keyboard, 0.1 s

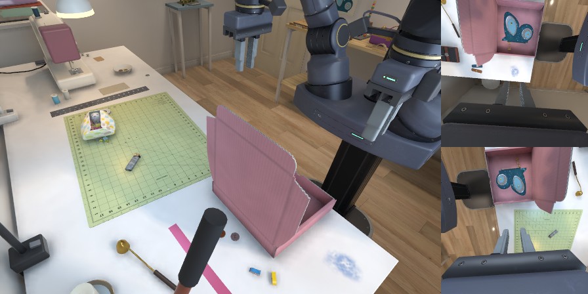R 67 242 606, 0 100 0, -80 0 -60, 24. L 270 243 337, 0 100 0, 80 0 60, 23. Base. Camera 621, 1 65 76, 100 -2 0

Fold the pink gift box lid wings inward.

R> a13 f5 s12 L> a16 f4 s9
